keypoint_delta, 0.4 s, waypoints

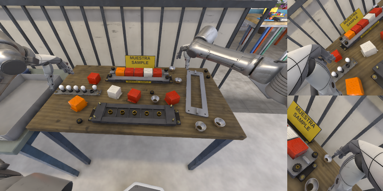R 250 397 675, 3 100 9, -19 -8 98, 104, tips 9 -10 133, 26 112 135, 7 113 135, -11 44 72. L -378 342 429, 0 100 0, -18 0 -98, 104, tips 9 10 133, 25 -112 135, 7 -113 135, -11 -113 131. Base. Head 11 46. Camera 1409, 0 72 69, 100 0 0

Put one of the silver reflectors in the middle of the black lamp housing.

R503510498485492478502511482t500500500m500500500r500500501 L501500500499500500499499500
